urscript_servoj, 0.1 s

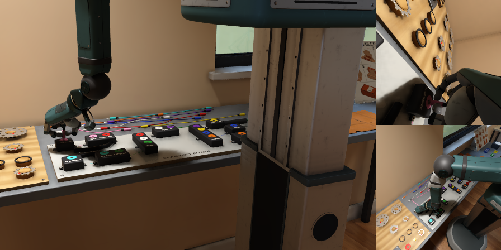R joints 55 84 95 -51 -47, 365 -453 49, -14 -55 -82, 94 -33 5, 0, tips 17 36 106, 23 56 109, 6 45 63. Torso joints 897. Base. Camera 401 660 426, -34 -89 -31, -94 35 2
servoj([0.9533, 1.4730, 1.6518, -0.8823, -0.8142])
rq_move(255)
set_thumb([0.017, 0.036, 0.106])
set_index([0.023, 0.056, 0.109])
set_middle([0.006, 0.045, 0.063])
set_torso([0.897])
set_base([0.000, 0.000, 0.0000])

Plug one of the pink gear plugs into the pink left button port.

servoj([0.9679, 1.3922, 1.6576, -0.6736, -0.6070])
rq_move(239)
set_thumb([0.017, 0.031, 0.108])
set_index([0.024, 0.060, 0.108])
